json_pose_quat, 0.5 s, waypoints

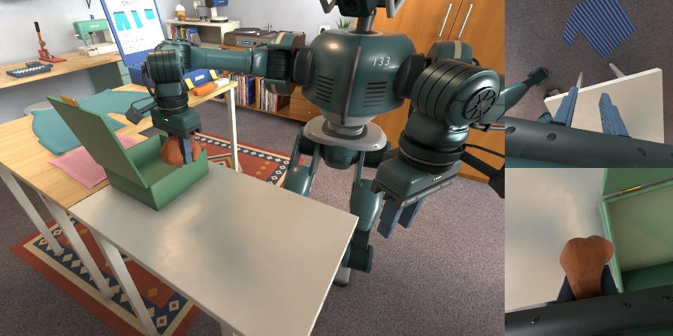R 448 -332 142, 0 1 -100, -21 -98 -1, 21. L 525 125 172, 0 0 -100, 77 -64 0, 33. Base. Camera 873 34 482, -75 -32 -58, -39 92 -1
{"right": {"position": [0.448, -0.332, 0.142], "rotation": [0.003, -0.995, 0.104, -0.002], "gripper": 0.021}, "left": {"position": [0.525, 0.125, 0.172], "rotation": [0.001, -0.905, -0.425, 0.001], "gripper": 0.033}, "base": [0.000, 0.000, 0.000]}

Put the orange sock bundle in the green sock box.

{"right": {"position": [0.400, -0.471, 0.140], "rotation": [0.000, -0.996, 0.086, 0.001], "gripper": 0.016}}
